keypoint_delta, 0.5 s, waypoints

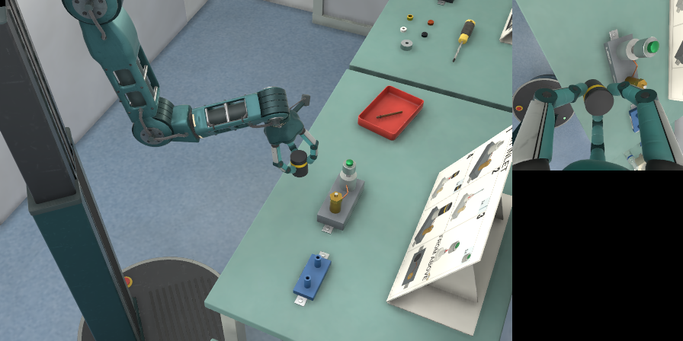R 51 1154 1060, 34 94 -8, 26 -18 -95, 37, tips 0 -27 152, 22 13 152, -24 14 152. Base. Camera 1272, -4 75 67, 100 5 0

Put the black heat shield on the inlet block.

R585445492502499485495504513t500513495i485491493m515491493 B500500500
